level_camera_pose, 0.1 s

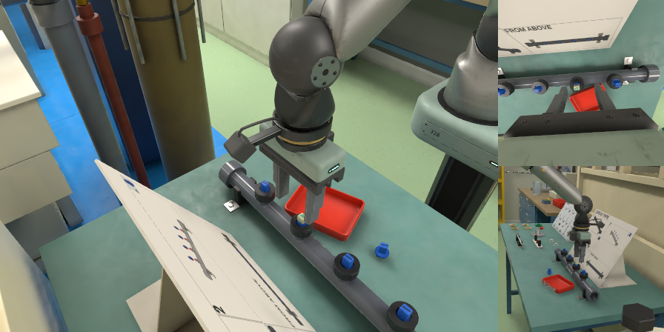R 51 397 349, 0 100 0, -60 0 80, 52. Camera 515, -3 68 73, 100 4 0
R513599337500600500440500580052

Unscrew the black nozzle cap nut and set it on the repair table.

R515604336500600500440500580052
